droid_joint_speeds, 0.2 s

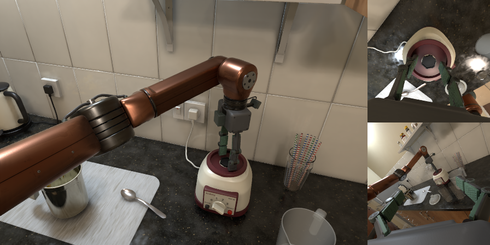R joints 14 41 -7 113 -67 55 -35, 475 -96 340, 26 96 -7, 89 -27 -36, 138. L joints 60 54 -27 43 -121 100 160, 667 502 175, 0 0 -100, -20 -98 0, 63. Torso joints 538. Camera 280 39 672, 38 75 -53, 89 -45 1

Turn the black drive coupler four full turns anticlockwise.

[0.00, 0.00, 0.00, 0.00, 0.00, 0.00, 0.00, 0.00, 0.07, 0.04, 0.15, 0.09, -0.09, 0.21, -0.75, 0.54, -0.001]
